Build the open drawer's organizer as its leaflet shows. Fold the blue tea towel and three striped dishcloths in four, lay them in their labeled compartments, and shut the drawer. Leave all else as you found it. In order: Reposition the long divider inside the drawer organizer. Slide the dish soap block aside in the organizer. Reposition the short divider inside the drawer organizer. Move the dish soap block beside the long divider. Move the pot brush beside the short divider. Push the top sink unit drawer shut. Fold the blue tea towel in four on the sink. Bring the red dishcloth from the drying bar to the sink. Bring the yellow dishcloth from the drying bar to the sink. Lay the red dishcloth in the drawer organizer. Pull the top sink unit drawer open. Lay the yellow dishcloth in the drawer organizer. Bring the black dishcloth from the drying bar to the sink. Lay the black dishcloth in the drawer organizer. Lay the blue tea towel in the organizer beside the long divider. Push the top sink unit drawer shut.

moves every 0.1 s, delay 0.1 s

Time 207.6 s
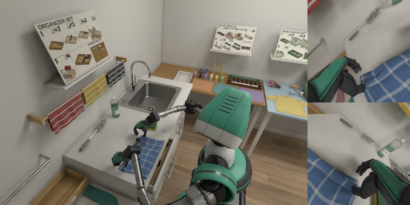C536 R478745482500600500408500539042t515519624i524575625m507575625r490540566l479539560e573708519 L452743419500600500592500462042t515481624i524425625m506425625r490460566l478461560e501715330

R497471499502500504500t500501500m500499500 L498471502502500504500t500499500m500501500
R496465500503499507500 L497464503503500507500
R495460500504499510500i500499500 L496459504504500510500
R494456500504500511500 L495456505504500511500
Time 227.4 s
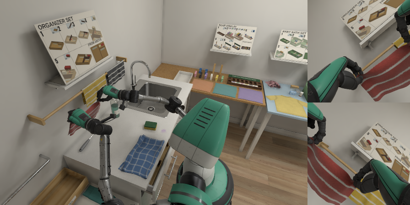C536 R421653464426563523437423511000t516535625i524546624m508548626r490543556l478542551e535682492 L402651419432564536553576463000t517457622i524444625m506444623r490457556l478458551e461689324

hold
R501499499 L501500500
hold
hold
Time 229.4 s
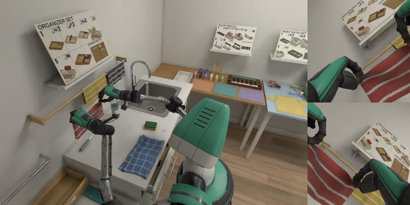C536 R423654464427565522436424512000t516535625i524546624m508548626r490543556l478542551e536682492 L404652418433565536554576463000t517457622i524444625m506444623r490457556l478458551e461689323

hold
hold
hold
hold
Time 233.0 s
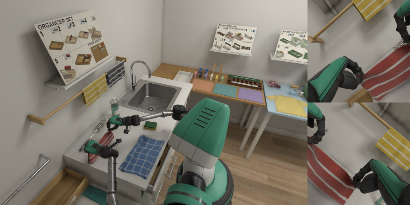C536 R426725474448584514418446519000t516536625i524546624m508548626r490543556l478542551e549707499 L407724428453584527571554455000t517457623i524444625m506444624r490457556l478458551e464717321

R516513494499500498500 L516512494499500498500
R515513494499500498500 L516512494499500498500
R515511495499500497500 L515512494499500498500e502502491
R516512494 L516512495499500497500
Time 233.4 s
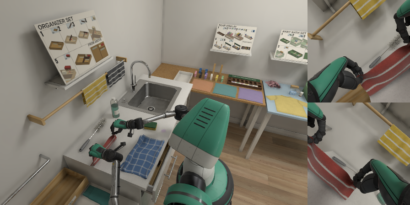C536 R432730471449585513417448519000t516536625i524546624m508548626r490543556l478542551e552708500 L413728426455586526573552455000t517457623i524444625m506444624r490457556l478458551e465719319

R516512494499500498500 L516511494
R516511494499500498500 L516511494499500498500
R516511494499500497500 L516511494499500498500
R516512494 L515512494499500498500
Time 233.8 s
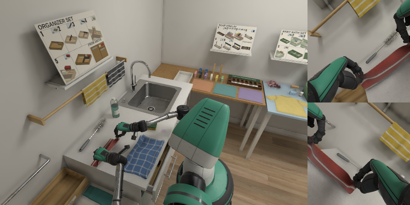C536 R438735469452587512415450520000t516536625i524546624m508548626r490543556l478542551e556709502 L420733423457587525574549454000t517457623i524444625m506444624r490457556l478458551e466721315

R515512494499500498500 L516512494499500498500
R515512494499500498500 L516511494499500498500
R516512494499500498500 L516511494499500497500
R516512494500500497500 L515511495
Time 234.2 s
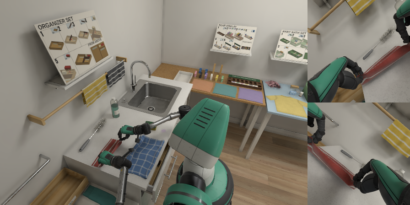C536 R445740466454588511414453521000t516536625i524546624m508548626r490543556l478542551e560710502 L426738420460589524575547454000t517457623i524444625m506444624r490457556l478458551e468723312

R516511494500500497500 L516512495500500498500
R515511494499500498500 L515511494499500498500e503501493
R514511495499500498500 L514510494499500498500
R513510495 L512509495499500498500
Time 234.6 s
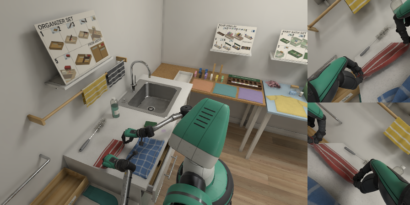C536 R451745463457590510413456521000t516536625i524546624m508548626r490543556l478542551e564711503 L433743418463590523577544453000t517457623i524444625m506444624r490457556l478458551e470725309

R510507496500500499500 L511508497
R507505497500500499500 L507505498
R504503499 L505503498
R502502499
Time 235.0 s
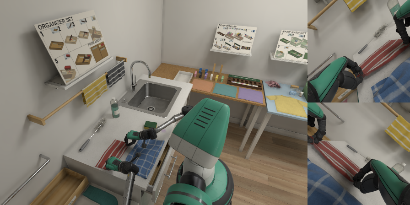C536 R456748461459590510412457521000t516536625i524546624m508548626r490543556l478542551e566711503 L437747416464591522578542453000t517457623i524444625m506444624r490457556l478458551e471726308

hold
L500500500
hold
Rm497491495
Rt501514495i498498498m498496496r500499502l500499501 Lt500494498i499504499m499502499r500501502l501500501
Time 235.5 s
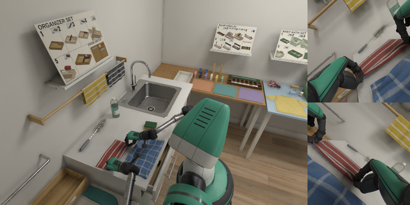C536 R456749461459591510412458521000t516536625i524546624m508548626r490543556l478542551e566712503 L438747415464591522578542453000t517457623i524444625m506444624r490457556l478458551e471726307

Rt500504498i500508501m499506498r500498506l501498505 Lt499503500i500499500m500498500r500501503l501502505
Rt500497500i501512501m501513500r500499506l501498508 Lt498510501i500495500m500495501r500502508l500501505
Rt500494501i500512500m500512500r500499504 Lt498511502m500494502r500502507l501502507
Ri499508500r500500502 Lm500496501
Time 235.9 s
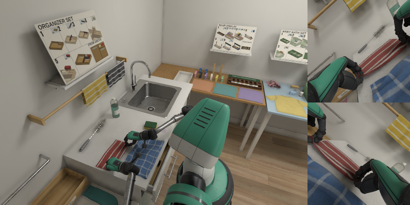C536 R456749461459591510412458521001t515538623i524554625m506554625r490542561l479540555e566712503 L438747415464591522578542453003t516460623i524443625m506442624r490458560l478460555e471726307

Rm500503500r500500502l500500502 Lt500503501r500500502
Rt500499500 Lr500500502l500500501
Rt500497500i500502500m500502500r500500502 Lt500502499i500497500m500498500
Rt500496500i500504500m500503500 Lt500503499i500496500m500496500
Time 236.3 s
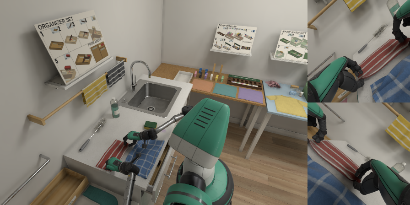C536 R456749461459591510412458521015t515532624i523562625m506562625r490542564l479539560e566712503 L438747415464591522578542453015t515468625i524439625m506438625r490459566l479461560e471726307

Rt500496500i500503500m500503500r500499501 Lt500503500m500497500
Rt499496500r500499501
Rt499495500i500502500m500502500 Lt500504500i500497500m500497500
Rt500492500i500504500m500504500r500499501 Lt500504500i500496500m500496500
R501500500t500491500
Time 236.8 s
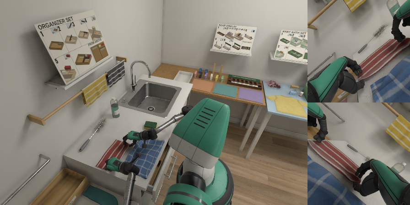C536 R456749461459591510412458521021t515529624i523565625m506566625r490541565l479539560e566711503 L438747415464591522578542453023t515472624i524435625m506434625r490459566l479461560e471726307

Rt500491501
hold
hold
Rt499493501
hold
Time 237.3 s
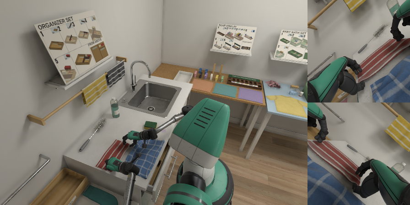C536 R456748461459591510412458521030t515525624i523569625m506569625r490540566l479539560e566711503 L438747415464591522578542453029t515475624i524431625m506431625r490459566l479461560e471726307

hold
R501499500t499492501i500501500m500501500 L500497500t500502500i500499500m500499500
R501496500t500491501i500502500m500502500 L501494500i500498500m500498500
R502492499t500492501 L502490500
R503487498m500502500 L502486499500500499500t500502500i500498500m500498500
R502481498t500503500i500501500m500501500 L502481499500500500500m500499500
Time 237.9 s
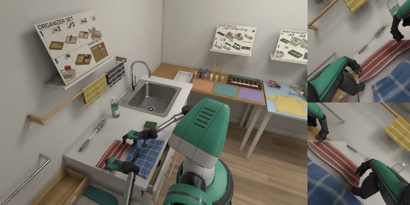C536 R457747461459591510412458521039t515517625i523571625m506571625r490540566l479539560e567711503 L438745415464591522578542453032t514477624i524430625m506429625r490459566l479461560e471725308

R500476498t500505500m500501500 L500476499
R497470498500500502500 L497471498501501502500e495487500
R493465498501500504500 L493466498502501504500e495485499
R489460498502500505500 L489460498502500505500e494485500
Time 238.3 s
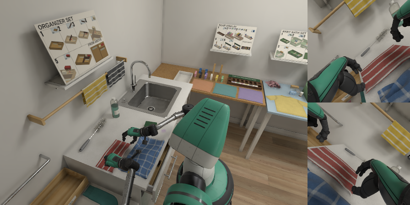C536 R457737460458590510412457521037t515520625i524572625m506572625r490540566l479539560e566708504 L438736415464590523577543453035t514478624i524428625m506428625r490459566l479461560e469722308

R486457498502500506500 L487457498502500506500e494485502
R485456498502499507500 L485456498502500507500e495484502
R484455498503500507500i500501500 L484455498503500507500t501501500i500499500m500499500e495484502
R483455499503500507500 L483456499503500507500e495485503
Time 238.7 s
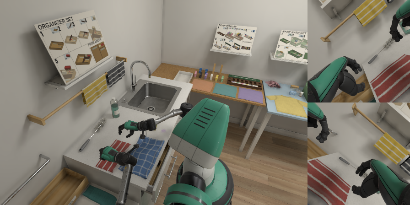C536 R451720460451586512416449520036t515521625i524572625m506572625r490540566l479539560e561705503 L432718414456586525573551454035t514478624i524428625m506428625r490459566l479461560e467715308

R482457499503500507500 L481458499503500507500e495486504
R479457500503500508500 L479457500503500507500e496486504
R478459500503500508500m500501500 L478459501503500507500e496487505
R477459501503500508500 L477459501503500508500e496487506
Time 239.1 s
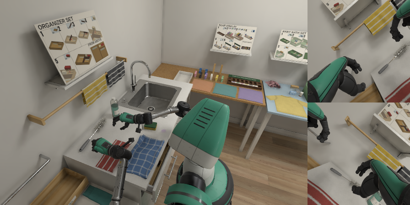C536 R442699460441579517423439517037t515521625i524573625m506572625r490540566l479539560e551700501 L423698415447579530567561457036t515479624i524427625m506427625r490459566l479461560e464708311

R477460501503500508500 L476460501503500508500e496488507
R477459501503500509500 L476459501503500508500e497488507
R477459501503500509500 L477460501503500508500t500501500e497488508
R477459501503500508500 L477460501503500508500e497487509
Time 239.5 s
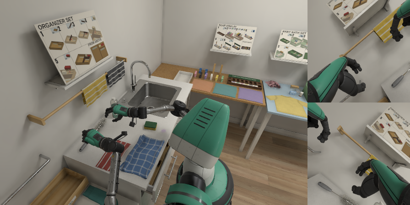C536 R431682461433571520430430514037t515521625i524573625m507573625r490540566l479539560e542695498 L412680416439572533560569459036t515479624i524427625m506427625r490459566l479461560e463702314

R477460501503500508500 L476460501504500508500e497488509
R477459501503500508500 L476459501504500508500e497487511
R477460501503500508500 L477461501503500508500e497487512
R480463501503500508500 L480464501503500508500e498487511
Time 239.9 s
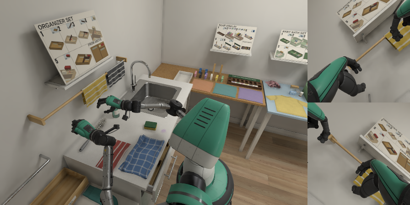C536 R422667462427564523436424511037t515521625i524573625m507573625r490540566l479539560e536691494 L403665417433565536553576463037t515480624i524427625m506427625r490459566l479461560e462698318

R483469501502500507500 L483469500503500507500
R488477501502500505500 L488477500502500505500
R492486500501500503500 L492486500501500503500
R497493501 L496493501
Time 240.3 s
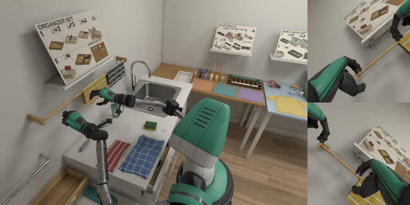C536 R415654463422557525443418508037t515521625i524573625m507573625r490540566l479539560e530686489 L396652417427557538546582465037t515480624i524427625m506427625r490459566l479461560e461693322

R499497500
R501499500500500501500
hold
hold
